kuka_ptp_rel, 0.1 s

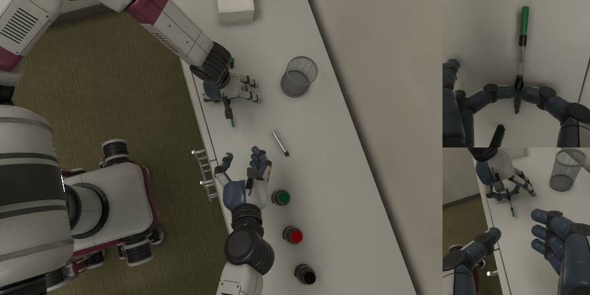R joints 133 42 52 109 -25 -21 36, 586 -39 153, 21 79 -57, 96 -28 -3, 40, tips 0 -30 145, 23 28 146, 0 28 147, -23 28 146. L joints 142 11 23 100 -48 -30 39, 615 157 13, 19 -5 -98, -97 12 -19, 4, tips 0 14 128, 23 -78 145, 0 -7 130, -23 -78 145. Torso joints 153. Camera 505 -141 918, 5 18 -98, 96 -27 0

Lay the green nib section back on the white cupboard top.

R: PTP_REL {A1 -0.05, A2 0.05, A3 -0.06, A4 0.02, A5 -0.06, A6 0.17, A7 -0.12}
R: GRIP(40.8)
L: PTP_REL {A1 -0.62, A2 -0.37, A3 0.04, A4 -0.68, A5 0.14, A6 -0.47, A7 -0.16}
L: GRIP(0.0)
